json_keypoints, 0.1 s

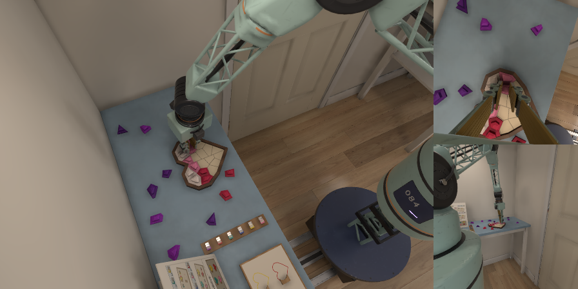R 717 -536 44, 3 -14 -99, -98 -19 0, 21. Base. Camera 860 -7 986, -22 -45 -87, -90 43 1
{"arm": {"points": [713.8, -519.2, 162.8, 736.8, -532.1, 44.0, 697.0, -540.0, 44.1]}, "base": [0.0, 0.0, 0.000]}

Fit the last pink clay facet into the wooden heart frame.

{"arm": {"points": [714.0, -519.2, 161.8, 741.9, -531.1, 43.0, 692.1, -540.9, 43.1]}, "base": [0.2, 0.0, 0.000]}
